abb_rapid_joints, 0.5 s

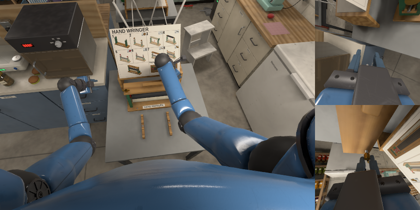R joints -14 30 74 -32 -95 -108, 647 -201 244, 24 -49 -84, 90 44 0, 17. L joints 19 22 77 26 -72 -112, 670 316 204, 56 -25 -79, -82 -5 -57, 39. Torso joints 823. Base. Head -7 62. Camera 95 -8 930, 47 -6 -88, -12 -99 0
T_ROB_R: MoveAbsJ [-13.6,29.7,74.4,-32.2,-95.2,-108.1], vmax, fine, tool0;
T_ROB_R: g_MoveTo 16.9;
T_ROB_L: MoveAbsJ [18.6,22.1,77.4,26.1,-71.6,-112.4], vmax, fine, tool0;
T_ROB_L: g_MoveTo 39.5;
Set_torso [822.8];
Set_base [0.0,0.0,0.0];
Set_head [-6.9,61.7];

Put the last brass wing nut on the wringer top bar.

T_ROB_R: MoveAbsJ [-13.5,29.7,72.3,-32.1,-93.4,-107.0], vmax, fine, tool0;
T_ROB_R: g_MoveTo 11.1;
T_ROB_L: MoveAbsJ [18.5,22.3,77.0,26.1,-71.5,-112.4], vmax, fine, tool0;
Set_base [0.1,-0.1,0.0];
